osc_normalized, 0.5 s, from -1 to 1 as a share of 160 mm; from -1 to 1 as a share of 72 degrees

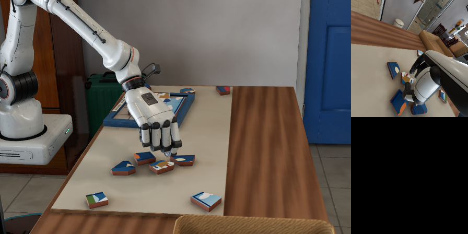R 619 -316 56, 0 1 -100, 74 -68 -1, 19, tips 24 38 156, 24 96 157, 9 62 106, -14 57 94, -30 55 85. Base. Camera 847 -1635 697, -13 92 -37, 99 12 -3

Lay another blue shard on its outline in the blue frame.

[0.007, -0.057, -0.057, -0.003, 0.003, -0.013, 0.56, -0.005, -0.010, 0.006, 0.000, 0.012, 0.007, 0.000, 0.000, 0.000, 0.000, 0.000, 0.000, 0.000, 0.000, 0.000, 0.000, 0.000, 0.000]
